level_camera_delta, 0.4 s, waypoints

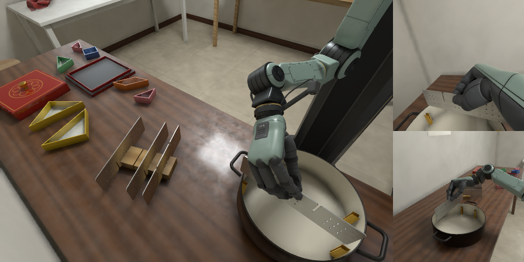R 199 420 202, 46 68 -57, -66 -17 -73, 0, tips 21 50 148, 28 67 151, 6 64 150, -16 62 145. Base. Camera 596, -2 75 67, 100 3 0

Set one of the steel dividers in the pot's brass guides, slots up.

R516510492500494499500t502514494i500492497m500497499r500499499 B500500500
